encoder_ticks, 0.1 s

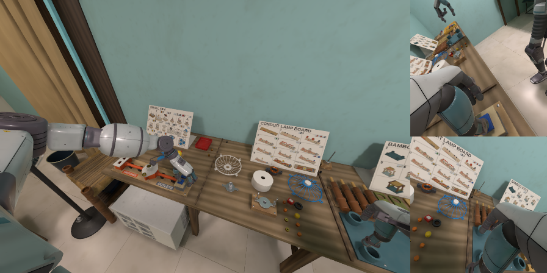R joints 20 90 -30 134 38 -65 79, 485 -428 1022, 0 0 -100, 94 -34 0, 50, tips 22 10 153, 22 106 154, 9 54 93. L joints 92 65 -113 103 117 -44 -73, 530 297 886, 1 4 -100, 1 100 4, 41, tips 22 -26 153, 34 -88 155, 9 -88 154. Torso joints 557. Base. Camera 123 28 1552, 76 27 -60, 34 -94 0
2277,3069,1708,3575,2486,1309,2944,50,22,10,153,22,106,154,9,54,93,3092,2793,767,3223,3379,1545,1214,41,22,-26,153,34,-88,155,9,-88,154,557,0,0,2048

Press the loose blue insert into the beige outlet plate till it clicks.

2280,3072,1711,3578,2488,1309,2946,50,22,10,153,21,106,154,9,54,93,3082,2805,787,3224,3407,1538,1184,42,20,-28,153,34,-90,155,9,-90,154,556,0,0,2048
